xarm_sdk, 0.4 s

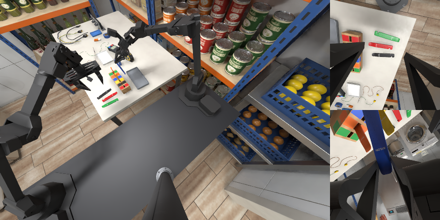R 486 -158 999, 10 81 -58, -92 31 26, 19. L 349 16 1030, -1 -4 -100, 7 100 -4, 66. Camera -159 -39 1485, 34 -27 -90, -62 -78 0
right.set_servo_cartesian([486.2, -157.9, 999.4, 155.8, 50.4, -127.6])
right.set_gripper_position(247)
left.set_servo_cartesian([348.9, 16.1, 1029.7, -177.5, -0.6, 175.8])
left.set_gripper_position(850)

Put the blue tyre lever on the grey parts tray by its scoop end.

right.set_servo_cartesian([483.4, -178.2, 992.5, 153.2, 37.6, -139.2])
right.set_gripper_position(118)
left.set_servo_cartesian([349.0, 16.1, 1029.9, -177.4, -0.6, 175.8])
